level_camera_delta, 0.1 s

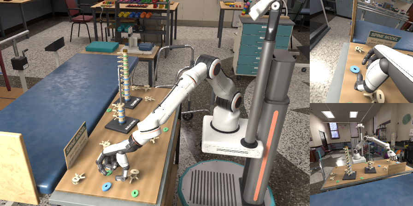R -188 854 897, -16 94 -31, -87 1 49, 26, tips 24 34 154, 24 99 157, 9 62 106, -14 57 94, -31 55 85. Base. Camera 903, 0 48 88, 100 0 0

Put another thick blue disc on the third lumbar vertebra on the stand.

R487514488500500500499t500500501i500500500m500500500r500500500l500500500 B500500500
